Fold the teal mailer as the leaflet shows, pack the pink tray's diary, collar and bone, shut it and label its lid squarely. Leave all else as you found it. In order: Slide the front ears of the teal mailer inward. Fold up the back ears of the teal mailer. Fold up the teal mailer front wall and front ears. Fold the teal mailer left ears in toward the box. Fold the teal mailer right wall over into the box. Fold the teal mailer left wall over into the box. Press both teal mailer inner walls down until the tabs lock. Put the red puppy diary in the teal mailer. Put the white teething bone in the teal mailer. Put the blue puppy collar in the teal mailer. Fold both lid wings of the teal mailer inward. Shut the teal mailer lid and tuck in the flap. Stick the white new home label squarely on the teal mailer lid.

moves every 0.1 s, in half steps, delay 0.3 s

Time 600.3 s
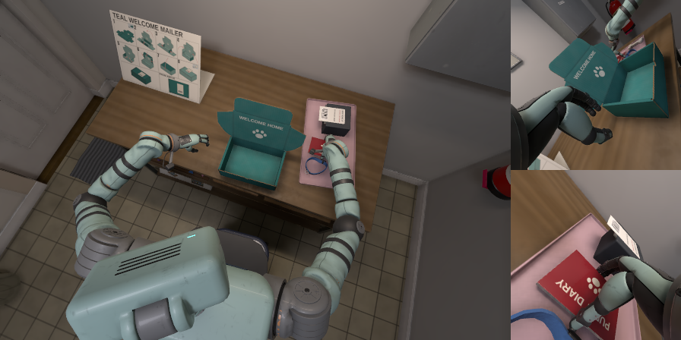C571 R581745358500600499532500595080t512489603i518581605m503582605e574690263 L450713344523596513416527452036t513485605i518437605m503436605e366697284

R477428444
R465450421
R459468410499498502500
R457476404
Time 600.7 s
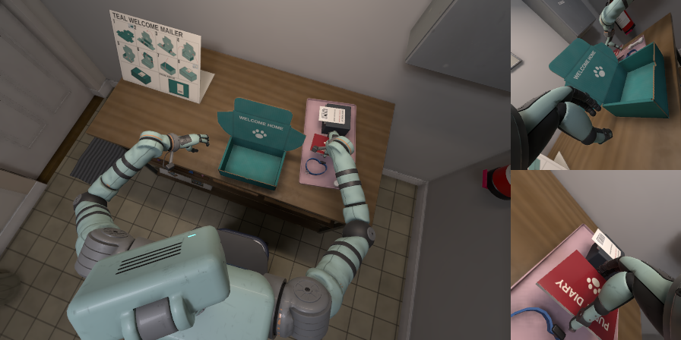C571 R580729354500600500532499595080t513489603i518581605m503582605e581687258 L450713344523596513416527452036t513485605i518437605m503436605e366697284

R457480404
R454480407
R438482424497498501500
R420486449
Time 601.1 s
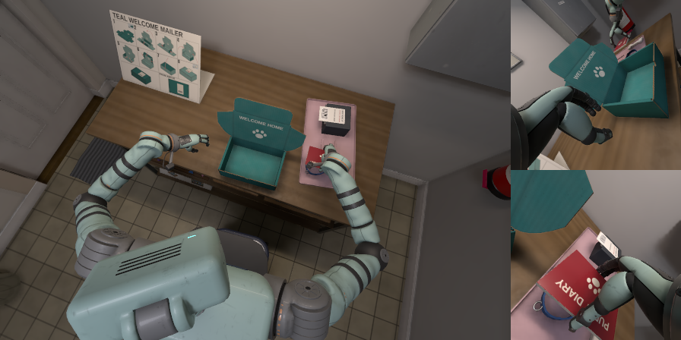C571 R571723334500600501531499595080t513489603i518581605m503582605e589689244 L450713344523596513416527452036t513485605i518437605m503436605e366697284

R405492486
R400494517
R399494530
R398496531
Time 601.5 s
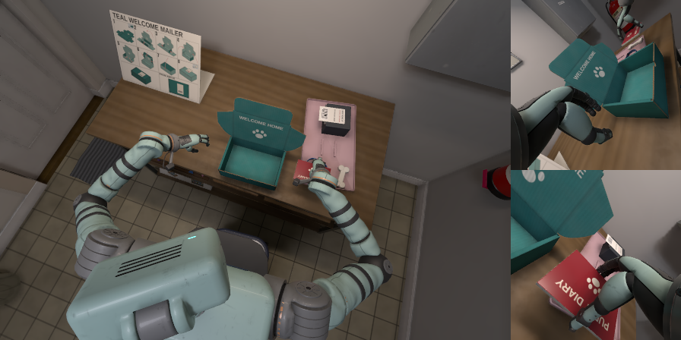C571 R556720320500600500531500595080t513489603i518581605m503582605e591690236 L450713344523596513416527452036t513485605i518437605m503436605e366697284

R399496530
R400496528502498501500
R400494528
R399494530
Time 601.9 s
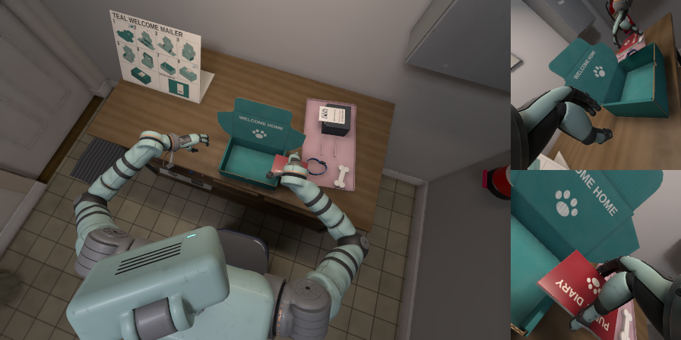C571 R534720327500600499531501595080t513489603i518581605m503582605e579696251 L450713344523596513416526452036t513485605i518437605m503436605e366697284

R401496530
R404500529e424492552
R412518524e436490540
R430542519
